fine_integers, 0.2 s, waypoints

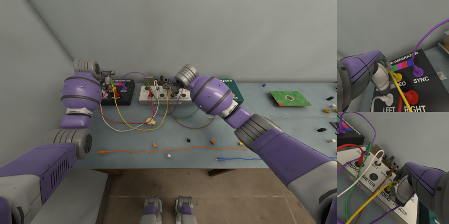R 603 -29 870, 5 1 -100, 98 20 5, 1, tips 18 35 107, 18 56 109, 6 45 63, -10 43 56. L 657 336 872, 5 2 -100, -96 -28 -5, 0, tips 17 -35 108, 20 -54 108, 7 -44 65, -10 -42 58. Base. Head 0 55. Camera 151 0 1325, 57 0 -82, 0 -100 0
60271,-2904,87024,19660,24081,533,51,1750,3472,10709,1849,5554,10873,609,4491,6344,-1019,4264,5562,65661,33633,87160,-24800,18587,-457,0,1709,-3497,10771,1971,-5411,10775,676,-4443,6475,-974,-4249,5782,0,0,0,14,9598

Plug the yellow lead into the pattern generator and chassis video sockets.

60193,-2915,87107,19676,24103,666,166,1749,3321,10707,1849,5704,10875,608,4447,6374,-1014,4178,5720,65657,33723,87156,-24889,18686,-554,54,1707,-3345,10770,1901,-5559,10770,675,-4389,6609,-974,-4155,5862,46,-4,-1,16,9592
